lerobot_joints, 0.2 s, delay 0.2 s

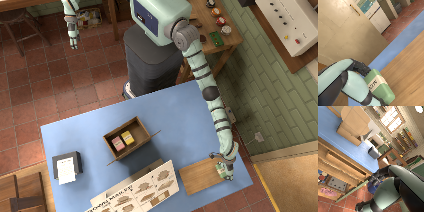R joints 20 63 -12 130 91 -74 25, 408 -211 1033, 12 12 -99, 69 70 17, 52, tips 13 7 105, 18 72 106, 3 72 105. L joints 9 58 43 47 43 -71 37, 273 838 913, 0 0 -100, -33 -94 0, 69, tips 13 5 105, 18 -75 105, 3 -76 105. Torso joints 307. Base. Camera 629 587 2031, -29 -20 -93, -73 68 8
{"right_j1.pos": 20.5, "right_j2.pos": 63.4, "right_j3.pos": -12.1, "right_j4.pos": 129.9, "right_j5.pos": 90.5, "right_j6.pos": -74.0, "right_j7.pos": 25.2, "right_grip.pos": 65, "right_thumb_x.pos": 12.7, "right_thumb_y.pos": 7.2, "right_thumb_z.pos": 104.7, "right_index_x.pos": 17.6, "right_index_y.pos": 71.7, "right_index_z.pos": 105.7, "right_middle_x.pos": 3.1, "right_middle_y.pos": 72.2, "right_middle_z.pos": 105.2, "left_j1.pos": 8.9, "left_j2.pos": 57.8, "left_j3.pos": 43.4, "left_j4.pos": 47.2, "left_j5.pos": 43.2, "left_j6.pos": -71.3, "left_j7.pos": 37.0, "left_grip.pos": 85, "left_thumb_x.pos": 12.7, "left_thumb_y.pos": 5.5, "left_thumb_z.pos": 104.6, "left_index_x.pos": 18.0, "left_index_y.pos": -75.4, "left_index_z.pos": 105.4, "left_middle_x.pos": 3.2, "left_middle_y.pos": -76.2, "left_middle_z.pos": 105.3, "t1.pos": 307.0, "forward.pos": 0.0, "left.pos": 0.0, "turn_left.pos": 0.0}

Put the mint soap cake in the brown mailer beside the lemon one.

{"right_j1.pos": 20.5, "right_j2.pos": 63.4, "right_j3.pos": -12.1, "right_j4.pos": 129.8, "right_j5.pos": 90.6, "right_j6.pos": -74.0, "right_j7.pos": 25.1, "right_grip.pos": 65, "right_thumb_x.pos": 12.8, "right_thumb_y.pos": 6.9, "right_thumb_z.pos": 104.7, "right_index_x.pos": 17.5, "right_index_y.pos": 71.4, "right_index_z.pos": 105.7, "right_middle_x.pos": 3.1, "right_middle_y.pos": 71.9, "right_middle_z.pos": 105.2, "left_j1.pos": 3.8, "left_j2.pos": 51.6, "left_j3.pos": 47.8, "left_j4.pos": 73.3, "left_j5.pos": 47.0, "left_j6.pos": -94.0, "left_j7.pos": 52.8, "left_grip.pos": 68, "left_thumb_x.pos": 13.7, "left_thumb_y.pos": -11.3, "left_thumb_z.pos": 107.6, "left_index_x.pos": 17.7, "left_index_y.pos": -63.5, "left_index_z.pos": 105.0, "left_middle_x.pos": 3.2, "left_middle_y.pos": -69.3, "left_middle_z.pos": 105.0, "t1.pos": 307.0, "forward.pos": -0.1, "left.pos": 0.1, "turn_left.pos": 0.0}
